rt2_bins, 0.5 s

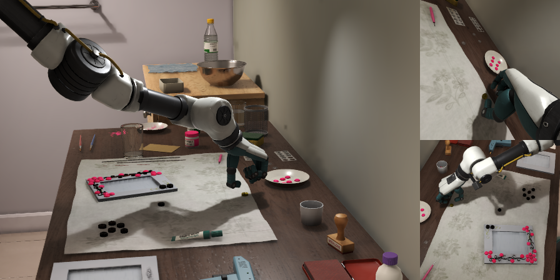R 389 -656 705, 0 0 -100, 83 -56 0, 16, tips 17 25 106, 17 68 107, 6 44 74, -10 40 66, -21 39 59. Camera -1117 -1075 1249, 91 31 -26, 31 -95 -2

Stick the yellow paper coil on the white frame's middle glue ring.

0 128 126 112 128 128 128 213 128 128 128 128 128 128 128 128 128 128 128 128 128 128 128
